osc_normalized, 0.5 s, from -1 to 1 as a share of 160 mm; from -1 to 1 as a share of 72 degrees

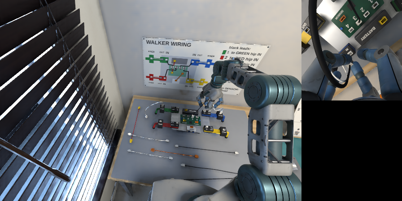R 616 -47 154, 0 0 -100, 100 5 0, 2, tips 0 -13 157, 29 0 159, 0 9 157, -48 0 160. Base. Camera 17 178 805, 65 13 -75, 19 -98 0

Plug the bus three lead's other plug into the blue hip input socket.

[0.001, 0.004, -0.059, 0.000, 0.000, 0.000, 1.00, 0.000, 0.000, 0.000, 0.000, 0.000, 0.000, 0.000, 0.000, 0.000, 0.000, 0.000, 0.000, 0.000, 0.000, 0.000]
